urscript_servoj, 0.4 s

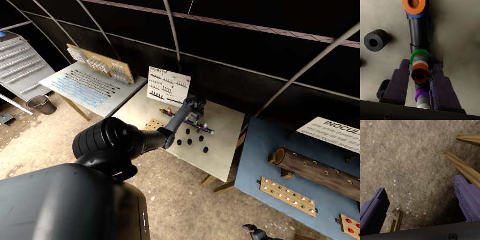R joints 7 -2 -10 92 -2 -99 12, 469 -163 925, 0 0 -100, 0 100 0, 94. L joints 22 17 41 65 -37 -93 -66, 465 569 930, 0 -1 -100, 86 51 0, 31. Torso joints 596. Base. Head 73 55. Camera 181 69 1719, 16 55 -82, 96 -29 0
servoj([0.1274, -0.0282, -0.1809, 1.6012, -0.0297, -1.7316, 0.2121]) # right
rq_move(0) # right
servoj([0.3854, 0.2996, 0.7113, 1.1308, -0.6509, -1.6304, -1.1508]) # left
rq_move(170) # left
set_torso([0.596])
set_base([0.000, 0.000, 0.0000])
set_head([1.2816, 0.9577])

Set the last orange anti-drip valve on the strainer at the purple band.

servoj([0.3906, 0.2901, 0.7272, 1.1554, -0.6600, -1.6587, -1.1534]) # left
rq_move(159) # left
set_base([0.000, 0.000, 0.0001])
